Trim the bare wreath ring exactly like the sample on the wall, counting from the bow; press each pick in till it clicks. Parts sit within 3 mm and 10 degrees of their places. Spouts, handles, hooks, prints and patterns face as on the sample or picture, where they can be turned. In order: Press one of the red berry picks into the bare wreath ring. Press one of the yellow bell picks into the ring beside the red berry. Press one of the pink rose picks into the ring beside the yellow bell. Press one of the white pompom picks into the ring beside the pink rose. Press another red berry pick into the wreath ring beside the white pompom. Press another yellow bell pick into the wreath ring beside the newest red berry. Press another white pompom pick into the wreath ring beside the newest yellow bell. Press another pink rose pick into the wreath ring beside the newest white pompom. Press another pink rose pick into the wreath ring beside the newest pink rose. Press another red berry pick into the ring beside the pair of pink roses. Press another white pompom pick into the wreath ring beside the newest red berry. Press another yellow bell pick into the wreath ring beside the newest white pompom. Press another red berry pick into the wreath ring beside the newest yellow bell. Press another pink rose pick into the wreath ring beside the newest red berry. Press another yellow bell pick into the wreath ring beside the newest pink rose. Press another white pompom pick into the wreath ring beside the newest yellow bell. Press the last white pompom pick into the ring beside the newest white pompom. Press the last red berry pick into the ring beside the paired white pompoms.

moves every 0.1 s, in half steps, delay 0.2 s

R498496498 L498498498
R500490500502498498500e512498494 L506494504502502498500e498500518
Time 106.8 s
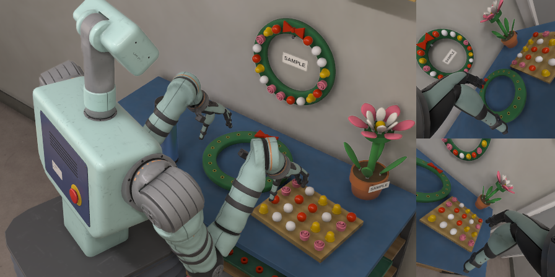C539 R550774534500600500582500557081t513490603i518589604m503590605e496781482 L506775598500600500418500443081t513510603i518411604m503410605e438781563

R506480504504496494500e530498483 L516488510504504494500e493498544
R512464508508492490500e549492477 L531484519506508490500e490494572
R516450512512490488500e567486472 L547480529508510484500e489486596
R520436515514488486500e583476470 L561472536510512482500e493472616
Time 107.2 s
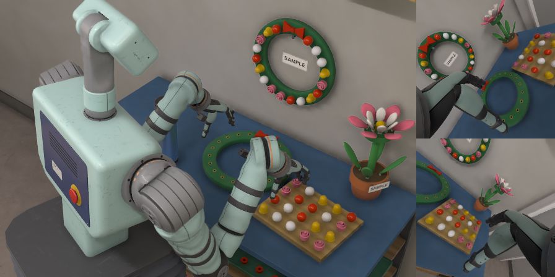C539 R552770535504600503580495560081t513490603i518589604m503590605e502780479 L510773601504600503416505446081t513510603i518411604m503410605e437780571

R526426517514486486500e591464473 L569468542510514482500e505460608
R526426515512486486500e574464490 L569468544508512484500e516460576
R522434513510488488500e548470505 L563470538508510484500
R518448510508492492500 L549476529508508486500
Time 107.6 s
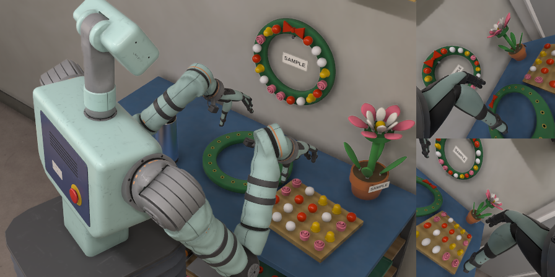C539 R558755539514598513573481566081t513490603i518589604m503590605e520773474 L525768610516598508413518454081t513510603i518411604m503410605e438773592

R512460506506496494500 L535482521506506490500
R506476504504498496500 L518486513502504494500
R500490502 L506492504
hold
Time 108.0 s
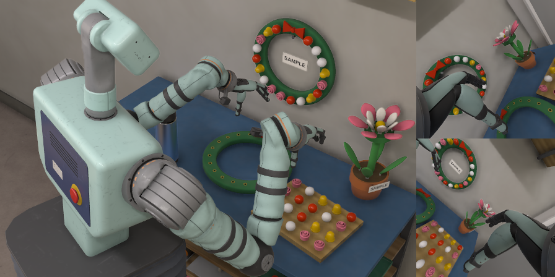C539 R561747542518597518569475568081t513490603i518589604m503590605e524769477 L533764615523597511412525459081t513510603i518411604m503410605e441768597

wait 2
R498496498
hold
L496494498
hold
L498496498
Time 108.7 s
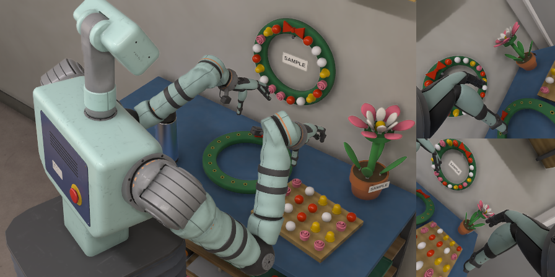C539 R561747542518597518569475568081t513490603i518589604m503590605e525769477 L534764615524597511412526459081t513510603i518411604m503410605e441768597

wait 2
B500501501
B501506508
B503514521
B504523535
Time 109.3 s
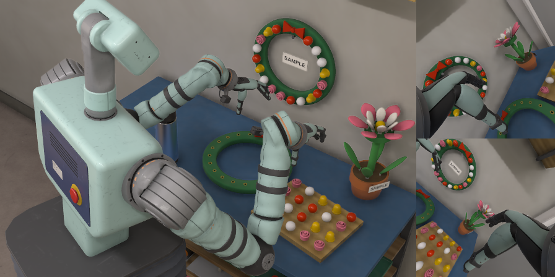C539 R561747542518597518568474568081t513490603i518589604m503590605e524769478 L533764615523597511413526459081t513510603i518411604m503410605e440768598

B505531547
B505539558
B506544566
B506547570
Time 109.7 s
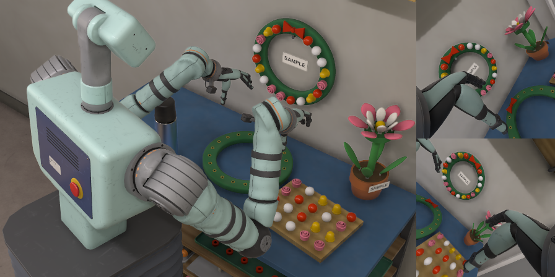C539 R551747567516597520560475576081t513490603i518589604m503590605e521769503 L514764636522597514418526449081t513510603i518411604m503410605e421768610

B506548572
B506548571
B506545567
B506541561
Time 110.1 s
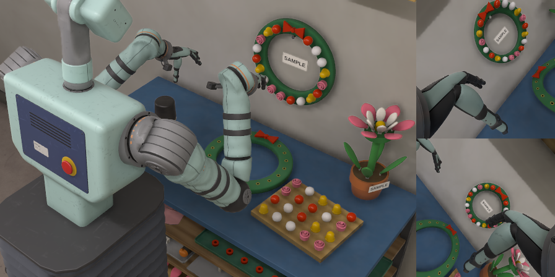C539 R523747608511597523542475587081t513490603i518589604m503590605e509769539 L473764668519597518431526432081t513510603i518411604m503410605e388768622

B505534552
B504527540
B503518527
B502509513
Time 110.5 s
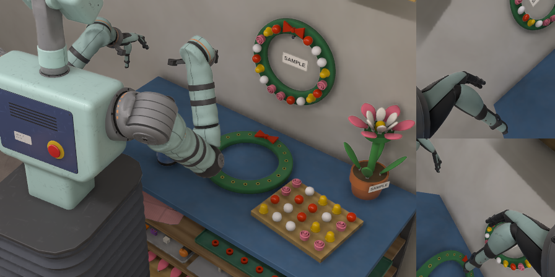C539 R495747637507597524526475593081t513490603i518589604m503590605e495769564 L434764687516597521444526421081t513510603i518411604m503410605e362768626

hold
hold
hold
hold
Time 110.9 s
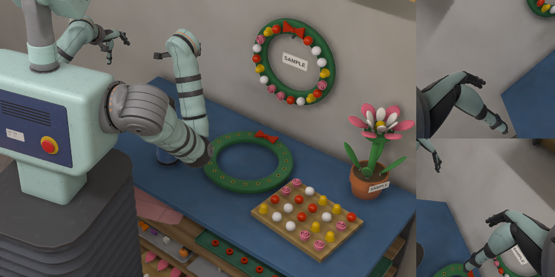C539 R489747642506597525523475594081t513490603i518589604m503590605e492769567 L427764690515597521447526419081t513510603i518411604m503410605e358768626

hold
hold
hold
hold
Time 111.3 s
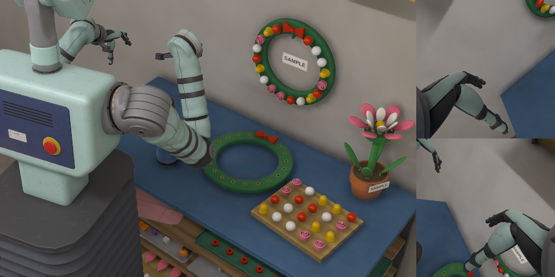C539 R489747642506597525523475594081t513490603i518589604m503590605e492769567 L427764690515597521447526419081t513510603i518411604m503410605e358768626

hold
hold
Ri501500500m501500500
Ri502500500
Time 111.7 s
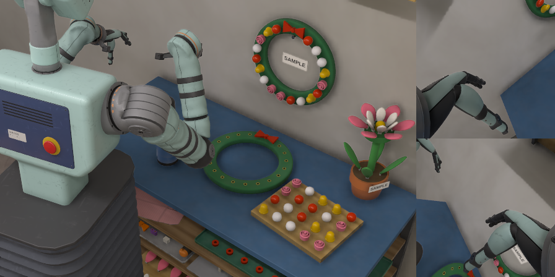C539 R489747642506597525523475594081t513490603i519589604m504590605e492769567 L427764690515597521447526419081t513510603i518411604m503410605e358768626

Rm502500500
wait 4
R512504496500504500500t500503501i500494501m500496500
R528514493498510500500t500509501i500488501m500491500
R548524489496516500500t500511501i500486501m500488500
R564534486496520500500t500512500i500488500m500488500
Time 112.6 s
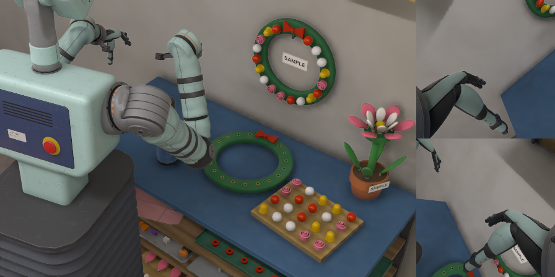C539 R491748641507597524525475594081t513491604i520585605m505588605e493770565 L427764690515597521447526419081t513510603i518411604m503410605e358768626

R577544480496522500500t500510500i500496500m500489500
R583552472496522500500t500504500i500497500m500495500
R585554466496522500500t500502500i500499500m500499500
R583556460496522500500t500509500i500495500m500497500
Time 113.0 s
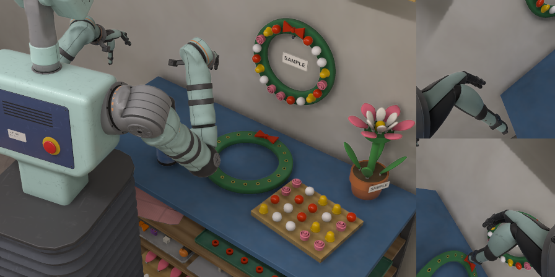C539 R509759637510598519541479589055t513505605i520573606m505573605e498772555 L428764690515597521447526419081t513510603i518411604m503410605e358768626

R577558454496522500500t500502500i500499500m500498500
R573558448496522500500t500506500i500497500m500496500
R566558442496522498500t500498500i500501500m500500499
R562560438494522498500m500501500
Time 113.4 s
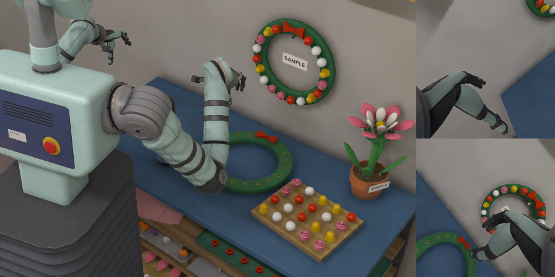C539 R525770629511598515553481582048t513510605i520570606m505571605e501774541 L428764690515597521447526419081t513510603i518411604m503410605e358768626

R556560432494522500500m500501500
R552558427496522500500
R544558423496522500500
R538558419496522500500
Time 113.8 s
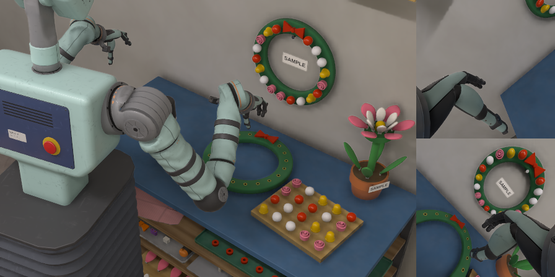C539 R540786612513599509568484572050t513508605i520570606m505571605e499776526 L428764690515597521447526419081t513510603i518411604m503410605e358768627

R532558415496522500500e480500435
R526560415494522500500
R518562417494522500500
R514564422496522498500
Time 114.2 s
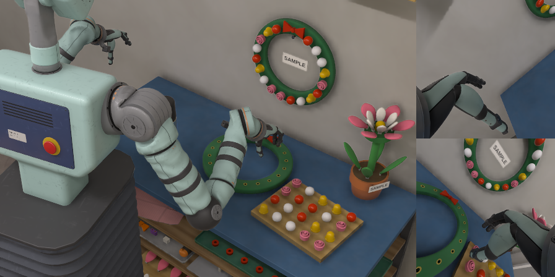C539 R548800594514599503579487560050t513508605i520570606m505571605e494776512 L428764689515597521447526419081t513510603i518411604m503410605e358768627

R508562438496520498500
R503554456496516500500
R499538476496510500500
R500524492498506500500
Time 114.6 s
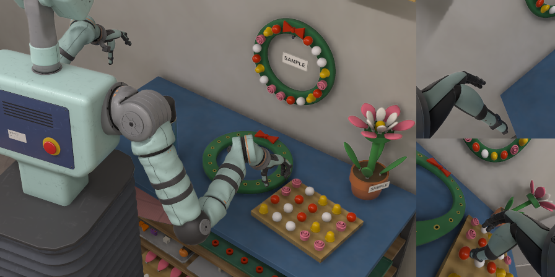C539 R550812581514599499586488549050t513508605i520570606m505571605e487777505 L428764689515597521447526419081t513510603i518411604m503410605e358768627

R500510498500504500500
hold
hold
hold
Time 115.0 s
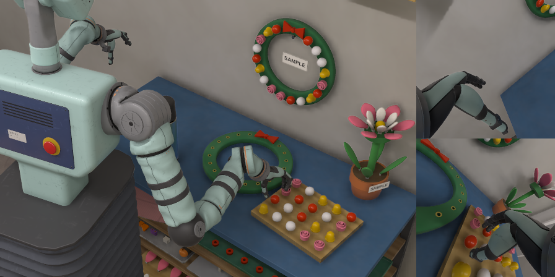C539 R550817578514599497589489545050t513508605i520570606m505571605e486778505 L428764690514597521447526419081t513510603i518411604m503410605e358768627

hold
R498494500
hold
R498494498
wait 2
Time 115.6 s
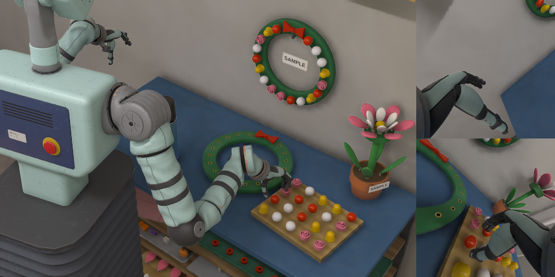C539 R550817579514599497589489545050t513508605i520570606m505571605e486778505 L428764690514597521447526419081t513510603i518411604m503410605e358768627

R496512500t500502500i500498500m500498500
R494526502t500505500i500496500m500495500
R496528502i500496500
R498524500t500504500i500495500m500495500
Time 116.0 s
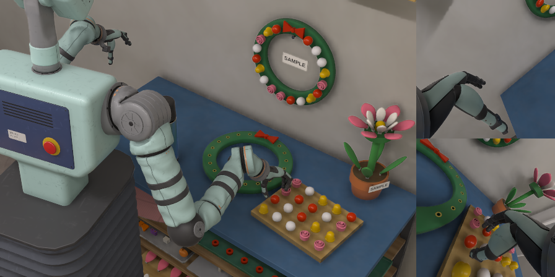C539 R550819579514599497589489545048t513509605i520570606m505570605e485778505 L428764690515597521447526419081t513510603i518411604m503410605e358768627

R498516498t500504500i500495500m500495500
R498508498t500504500i500495500m500495500
Rt500504500i500494500m500495500
Rt500504500i500494500m500495500
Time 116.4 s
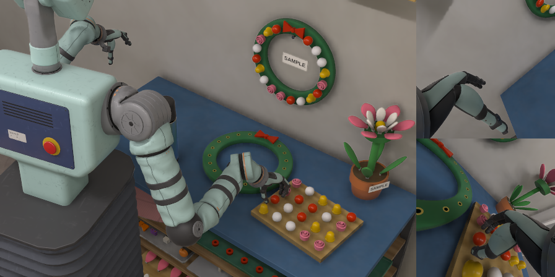C539 R550824579514599497589489545037t513514605i520564606m505564605e484778506 L428764690514597521447526419081t513510603i518411604m503410605e358768627

Rt500505500i500494500m500495500
Rt500505500i500494500m500495500
Rt500505500m500495500
Rt500505500i500500499m500495500
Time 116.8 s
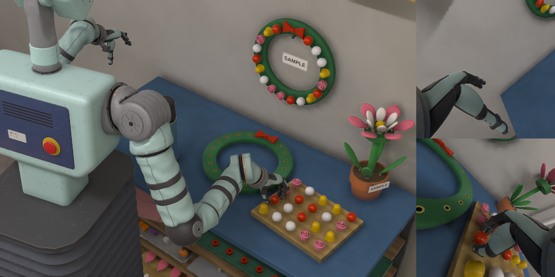C539 R550825579514599497589489545026t513519605i520557606m505558605e484778506 L428764690515597521447526419081t513510603i518411604m503410605e358768627

R498494500t500505499i500496499m500498499
R498490498t501513496i499492497m500495497e508496498
R498478498t501516495i499489498m500493497
R498464500
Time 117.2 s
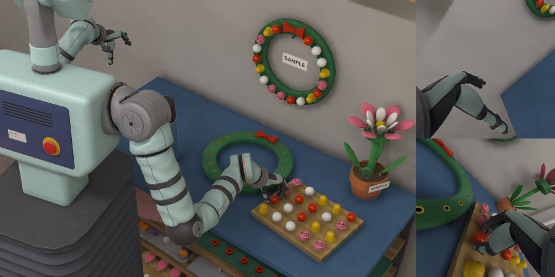C539 R550824579514599497589489545022t513521605i520556605m505555605e485778506 L428764690514597521447526419081t513510603i518411604m503410605e358768627

R496448514500496500500t501516496
R493440534500490500500i498490497
R488450562500488500500
R484464590500486500500
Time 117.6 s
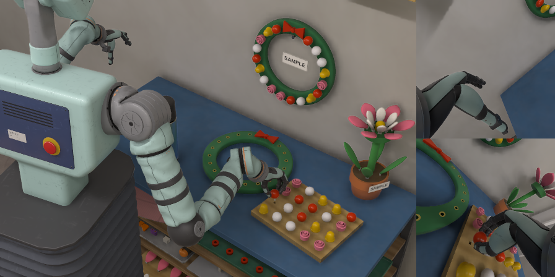C539 R549816581514599497587489547020t513522604i520555606m506555605e487778507 L428764689514597521447526419081t513510603i518411604m503410605e358768627

R481478605500486500500
R481488605500486500500e524502581
R479492605500486500500t502517495m499493497e522496581
R479494605500486500500t503520494i499489497m499492497e518494584
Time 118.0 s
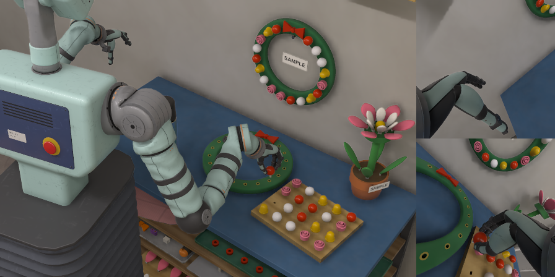C539 R546810601514599498582489556020t512522605i520554606m506555605e492779524 L428764690514597521447526419081t513510603i518411604m503410605e358768627

R479494605502486500500t503522492i499488496m499491496e516490586
R479496607502486500500t503523492m500491496e514484586
R481496607502486500500t503522492
R481498605502486500500m500490496
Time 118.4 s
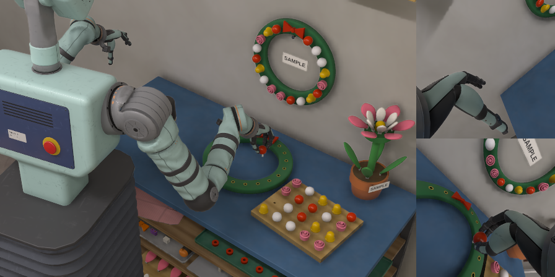C539 R542809625514599499576490564019t513523604i521554606m505554605e495777542 L428764690514597521447526419081t513510603i518411604m503410605e358768627

R479502605502486500500
R481508601502486500500
R486516580502488500500
R488522556502490500500i497487496
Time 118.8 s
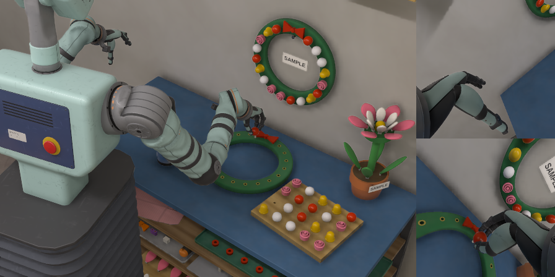C539 R538810649514599501569490572019t513523604i521554606m505555605e496770562 L428764690514597521447526419081t513510603i518411604m503410605e358768626

R493522528
R498516508502496500500
R500508498500498500500
hold
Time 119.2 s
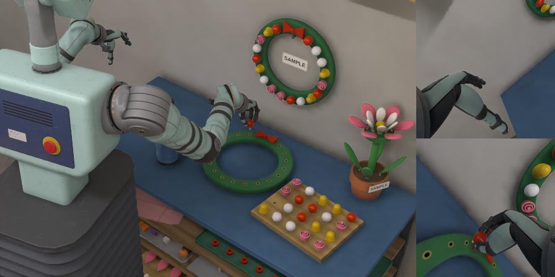C539 R536815660514599502564489576019t513523604i521555606m505555605e496766569 L427764690515597521447526419081t513510603i518411604m503410605e358768626

hold
R498498498
hold
hold
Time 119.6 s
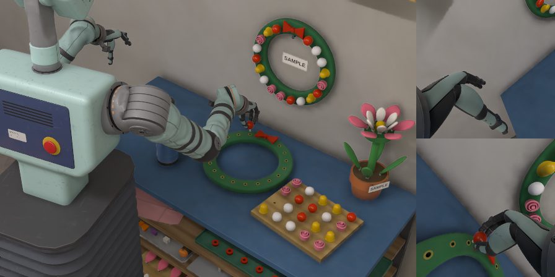C539 R536816660514599502564489576019t513523604i521555606m505555605e496766569 L428764690515597521447526419081t513510603i518411604m503410605e358768626

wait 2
R500502498
R498508500
R498508500
R500508500
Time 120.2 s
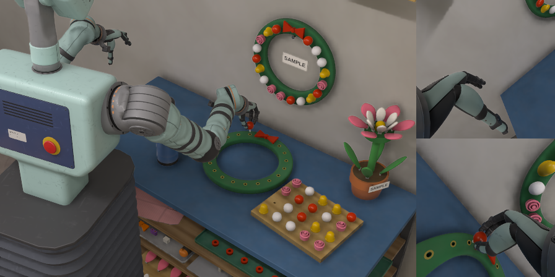C539 R536818660514599502564489576019t513523604i521555606m505555605e496766570 L428764690515597521447526419081t513510603i518411604m503410605e358768626

R502506500
R502506498t503521493i497486495
R500508498
R498508498
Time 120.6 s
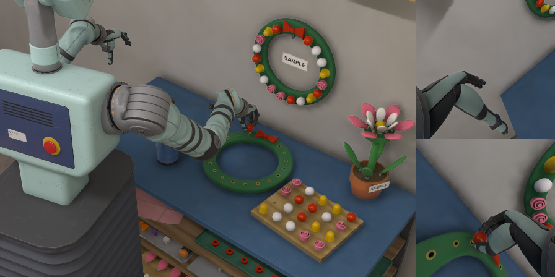C539 R536820660514599502564489576019t513523604i521555606m505555605e496765571 L428764690515597521447526419081t513510603i518411604m503410605e358768626

hold
hold
hold
hold
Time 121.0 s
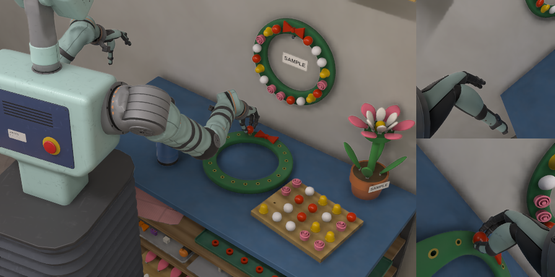C539 R536821660514599502564489576019t514522604i520554606m505554605e496765571 L428764690515597521447526419081t513510603i518411604m503410605e358768626

hold
R498500498t503532486i497481492m500486493
R498504498t505539480i496477490m499482491
R500508498t505539478i496477489
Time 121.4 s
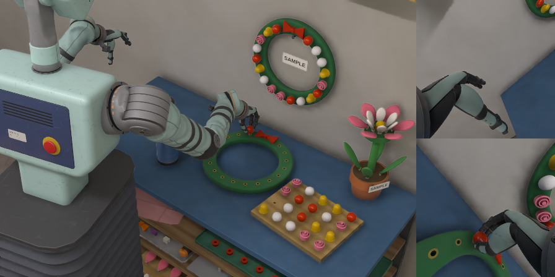C539 R536822660514599502564489576019t514523604i520554606m505554605e496765571 L427764690515597521447526419081t513510603i518411604m503410605e358768626

R500510498t506540478i494477490m499480490
R500512498t506540478m502480490
R500516498
R498514498
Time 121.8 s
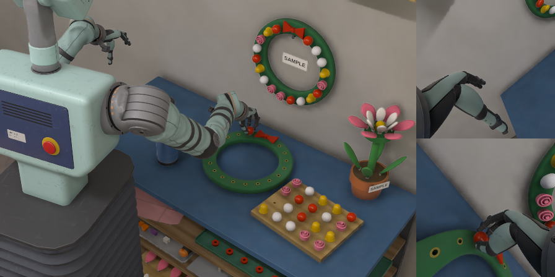C539 R536823660514599502564489576016t510524604i524551605m506556606e496764572 L427764689515597521447526419081t513510603i518411604m503410605e358768626

R500518498t510539478m498477487
R500524498i493479489
R502500500t509539478i493481491m499478488
R500498498
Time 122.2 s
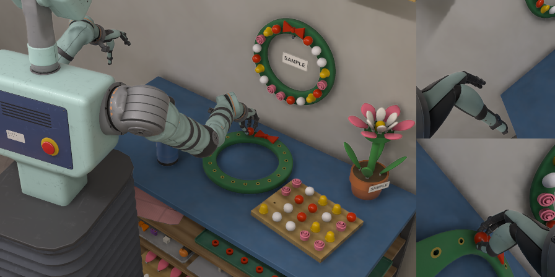C539 R536824660515599503564488576016t509524604i523551605m506556606e496764573 L427763689515597522447526420081t513510603i518411604m503410605e358768626

hold
Ri492484492m499478489
hold
hold
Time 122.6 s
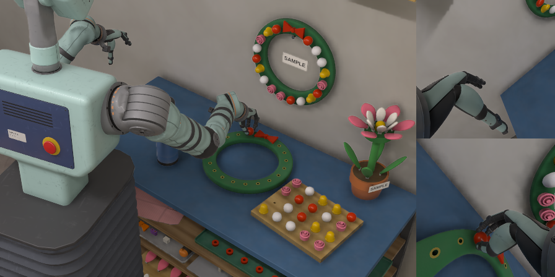C539 R536823660514599502564490576014t509525604i526548604m505555605e495765572 L427764690515597521447526419081t513510603i518411604m503410605e358768627

Rt506528488i492489495m501485493
R500498498t502507499i498498500m501496499
R500496498t501499500i501501500m501501500
R502494498t501499500i502500500m500501500
